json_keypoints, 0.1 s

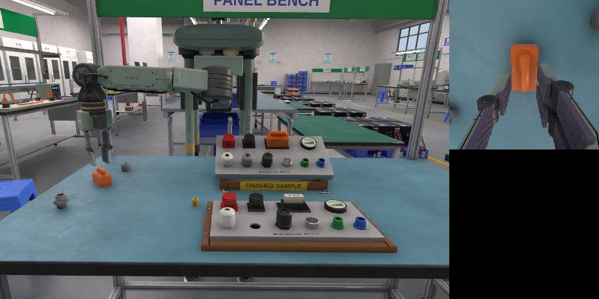R 598 -360 85, 0 0 -100, -69 72 0, 29. Base. Camera 1429 16 336, -97 1 -26, 1 100 1
{"arm": {"points": [598.6, -360.5, 205.3, 615.3, -377.7, 85.2, 581.4, -342.2, 85.4]}, "base": [0.0, 0.0, 0.000]}

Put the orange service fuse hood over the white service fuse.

{"arm": {"points": [598.7, -360.2, 201.4, 615.4, -377.6, 81.4, 581.5, -342.0, 81.5]}, "base": [0.0, 0.2, 0.000]}
